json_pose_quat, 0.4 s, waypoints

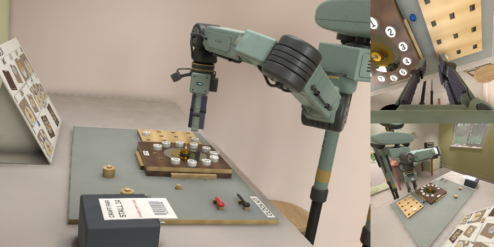R 555 -115 86, 0 0 -100, -33 -94 0, 29. Base. Camera 890 1080 383, -24 -94 -24, -97 22 11
{"arm": {"position": [0.555, -0.115, 0.086], "rotation": [0.002, -0.986, 0.169, -0.001], "gripper": 0.029}, "base": [0.000, 0.000, 0.000]}

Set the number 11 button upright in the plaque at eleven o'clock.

{"arm": {"position": [0.541, -0.145, 0.060], "rotation": [-0.003, -0.984, 0.178, -0.002]}}
